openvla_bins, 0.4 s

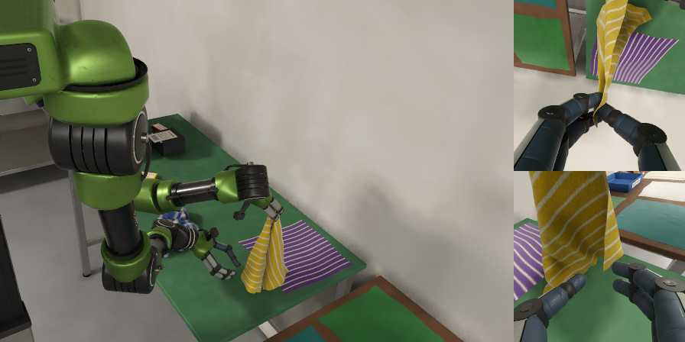R -72 290 1388, 77 63 6, -32 47 -83, 29, tips 0 -24 146, 12 23 146, -12 23 146. L 48 114 1271, 45 51 73, -63 -40 67, 0, tips 0 3 143, 12 -2 146, -12 -1 147. Base. Camera 1071, 9 -85 -52

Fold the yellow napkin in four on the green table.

148 142 122 129 133 131 61 128 128 128 128 128 128 128 128 128 128 128 128 128 128 128 0 128 128 128 128 128 128 128 128 128 128 128 128
